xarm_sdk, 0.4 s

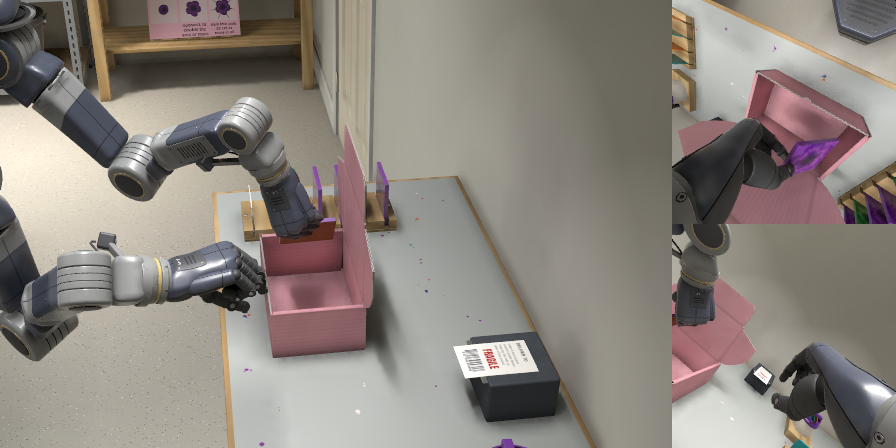R 456 -281 252, 60 16 -79, 76 20 62, 9, tips 15 29 124, 15 63 125, 6 44 75, -10 40 66, -22 39 60. L 567 36 169, 53 59 -61, 0 72 70, 0, tips 16 -38 124, 16 -57 125, 7 -45 63, -10 -42 56, -22 -42 51. Base. Camera 426 -1377 1041, 11 84 -53, 99 -13 0
right.set_servo_cartesian([456.3, -280.6, 252.3, 142.0, 0.0, 104.9])
right.set_gripper_position(81)
right.move_thumb(14.7, 29.4, 124.5)
right.move_index(15.2, 63.5, 125.0)
right.move_middle(6.1, 43.7, 74.6)
right.move_ring(-9.7, 40.0, 66.3)
right.move_little(-21.7, 39.1, 59.5)
left.set_servo_cartesian([566.8, 35.5, 169.4, 131.0, 22.3, 156.5])
left.set_gripper_position(0)
left.move_thumb(15.6, -38.4, 124.3)
left.move_index(16.2, -56.7, 125.3)
left.move_middle(6.6, -44.9, 62.7)
left.move_ring(-10.1, -42.4, 55.9)
left.move_little(-22.1, -42.3, 50.9)
base.move(0.0, 0.0, 0.0)

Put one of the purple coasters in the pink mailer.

right.set_servo_cartesian([456.4, -280.8, 252.3, 142.0, -0.1, 104.9])
right.set_gripper_position(82)
right.move_thumb(14.8, 28.8, 124.2)
right.move_index(14.9, 64.2, 125.1)
right.move_middle(6.1, 43.5, 74.5)
right.move_ring(-9.7, 40.1, 66.4)
right.move_little(-21.6, 39.1, 59.5)
left.set_servo_cartesian([567.6, 37.4, 119.2, 131.3, 22.4, 156.7])
left.move_thumb(15.9, -49.8, 120.5)
left.move_index(17.9, -46.2, 121.5)
left.move_middle(6.6, -45.0, 63.3)
left.move_ring(-10.3, -42.6, 55.8)
left.move_little(-21.5, -41.8, 51.2)
base.move(0.0, 0.2, 0.0)
